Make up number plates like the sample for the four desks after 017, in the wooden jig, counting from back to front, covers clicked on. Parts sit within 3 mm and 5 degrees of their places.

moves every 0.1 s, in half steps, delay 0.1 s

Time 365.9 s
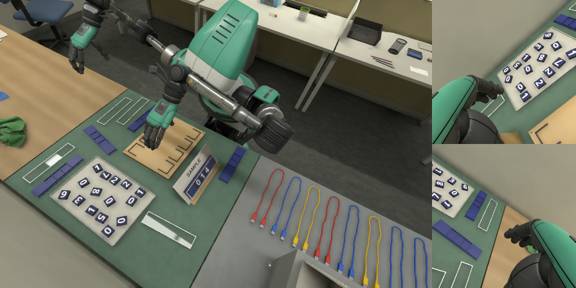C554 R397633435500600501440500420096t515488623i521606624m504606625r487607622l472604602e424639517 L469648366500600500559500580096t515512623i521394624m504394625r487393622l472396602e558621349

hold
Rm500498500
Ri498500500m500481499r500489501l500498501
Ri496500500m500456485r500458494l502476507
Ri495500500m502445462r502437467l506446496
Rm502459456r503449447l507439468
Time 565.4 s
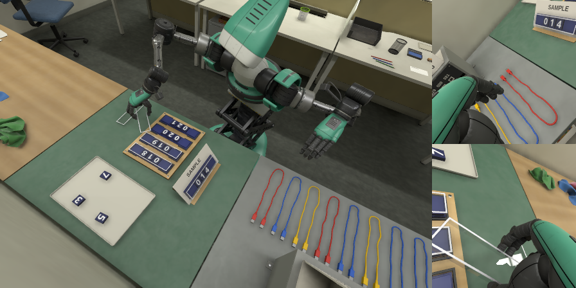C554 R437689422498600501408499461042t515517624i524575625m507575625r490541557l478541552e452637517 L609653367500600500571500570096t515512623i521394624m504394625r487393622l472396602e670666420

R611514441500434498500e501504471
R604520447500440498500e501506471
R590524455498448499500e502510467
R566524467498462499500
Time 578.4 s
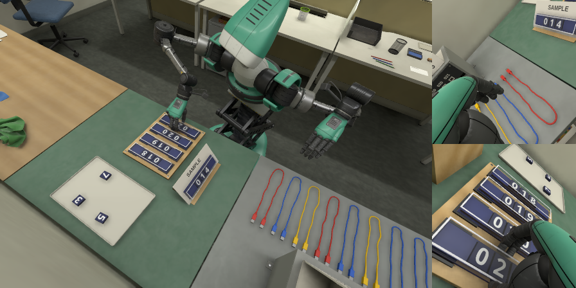C554 R477701421498600499450498413040t515519624i524574625m506574625r489543556l478542552e451641519 L609653367500600499571500570096t515512623i521394624m504394625r487393622l472396602e669667420

R499514502
R499498502
R499496502
hold
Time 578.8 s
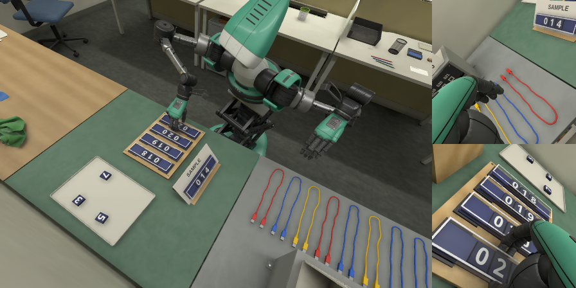C554 R477701421499600500450500413040t515518624i524574625m506574625r490543556l478542551e451640519 L609654367500600500571500570096t515512623i521394624m504394625r487393622l472396602e669667420

hold
hold
hold
hold
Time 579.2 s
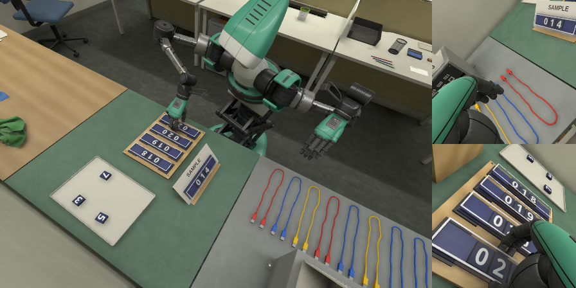C554 R477700421499600500450500414041t515518624i524574625m506574625r490543556l478542551e451640519 L609653367500600500571500570096t515512623i521394624m504394625r487393622l472396602e669667420

Rt502523495i499489498m500489497
Rt500501500i500500501m500499500
Rt500499500i500501500m500501500
Rt500499500i500501500m500501500
Rt500499500i500502500m500502500
Rt500498500i500503500m500502500
Rt500492500i500508500m500508500r500500503l501499503
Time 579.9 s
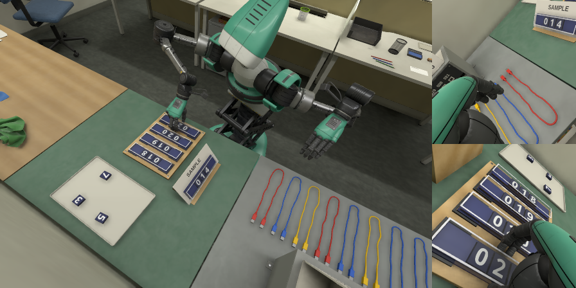C554 R477700421499600500450500414047t515515624i524576626m506577625r490543556l478542551e451640519 L609653367500600500571500570096t515512623i521394624m504394625r487393622l472396602e669667420

Rt500494500m500507500r500499504
Rt500497500i500504500m500505500r500498507l501498506
Rm500503500l500499504
R500492498m500502500r500500504l500500503
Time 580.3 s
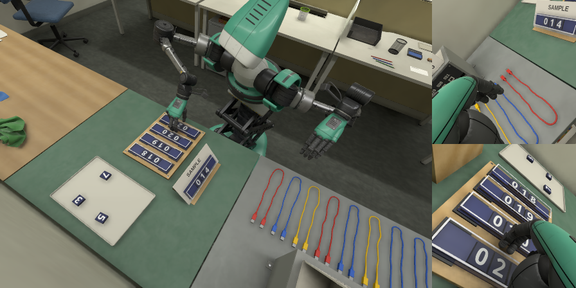C554 R477700421499600500450500414058t514509624i524583626m506582625r490541561l478540555e451640519 L609653367500600500571500570096t515512623i521394624m504394625r487393622l472396602e669667420

R500474498t501501500m500503500r500500502l500500502
R500448500m500502500r500500502
R500426502m500499500
R500406510r500500502l501500501e511466518
